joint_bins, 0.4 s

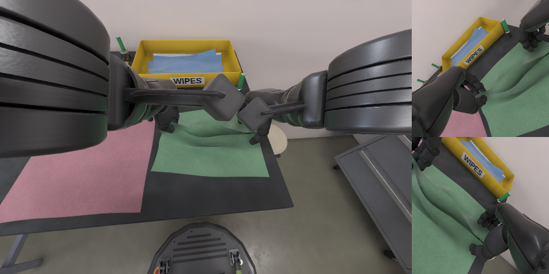R joints 132 52 -84 140 -101 88 -101, 439 -139 17, 0 0 -100, 99 15 0, 47, tips 15 15 125, 21 77 125, 4 77 125, -12 76 121, -27 78 109. L joints 142 31 -87 131 83 -88 93, 435 40 52, 4 -1 -100, -99 16 -4, 0, tips 16 -41 123, 21 -56 125, 4 -56 124, -12 -52 122, -27 -54 109. Torso joints 74. Base. Head -6 37. Camera 257 -9 287, 52 -8 -85, -9 -100 4

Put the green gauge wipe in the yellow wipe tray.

127 129 127 129 127 128 128 118 128 130 128 128 127 129 128 128 128 128 125 128 128 126 128 128 128 128 128 128 128 128 0 128 128 128 128 128 128 128 128 128 128 128 128 128 128 128 128 128 128 128 128 128
